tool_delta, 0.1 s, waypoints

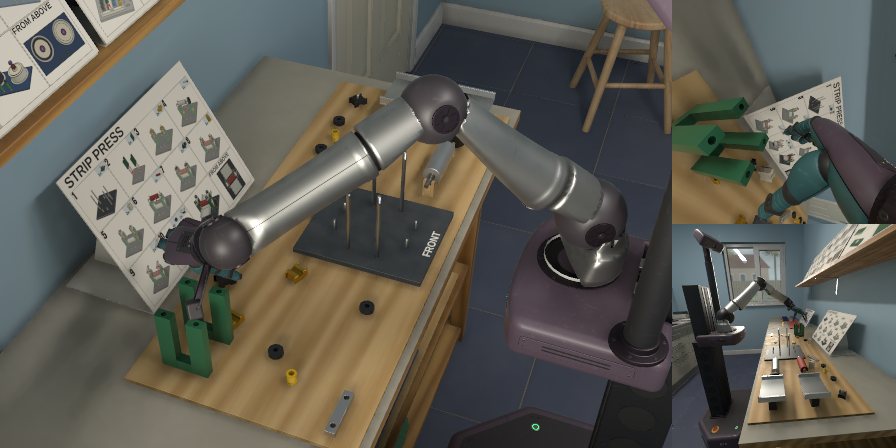R -221 1060 1104, 22 83 52, -92 0 38, 96, tips 15 -12 123, 21 106 124, 4 106 125, -13 107 122, -28 104 102. Base. Camera 1237, 0 66 75, 100 0 0

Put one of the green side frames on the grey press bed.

R518505508499500500500 B500500500
